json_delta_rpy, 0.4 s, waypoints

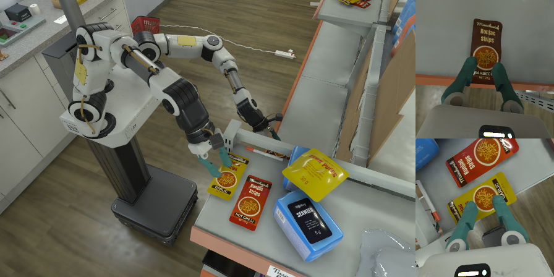R 592 -277 392, 56 -17 -81, -29 -96 0, 24. L 656 133 45, 71 -8 -70, -11 -99 0, 24. Camera 743 -625 961, -30 56 -77, 90 43 -4

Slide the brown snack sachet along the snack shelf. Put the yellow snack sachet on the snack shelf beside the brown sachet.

{"right": {"position": {"x": 14.1, "y": -6.5, "z": -12.2}}, "left": {"position": {"x": 17.9, "y": -5.9, "z": -21.1}, "rotation": {"roll": 0.4, "pitch": -0.2, "yaw": 0.0}}}
